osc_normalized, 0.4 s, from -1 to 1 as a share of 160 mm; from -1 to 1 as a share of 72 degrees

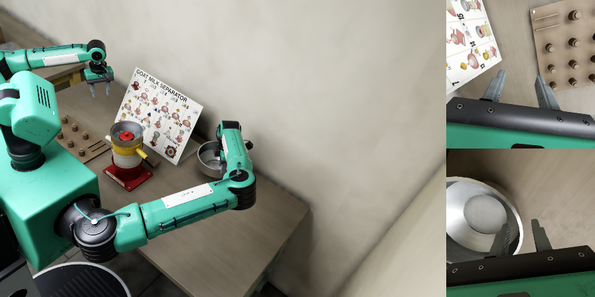R 709 -192 105, 0 -2 -100, -69 -72 1, 36. L 570 410 214, 0 0 -100, -93 37 0, 50. Base. Camera -201 -720 1171, 63 38 -67, 62 -77 15

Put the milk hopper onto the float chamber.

[0.000, 0.015, -0.236, 0.000, 0.000, 0.000, 0.35, 0.000, 0.000, 0.000, 0.000, 0.000, 0.000, 0.09, 0.000, 0.000, 0.000]
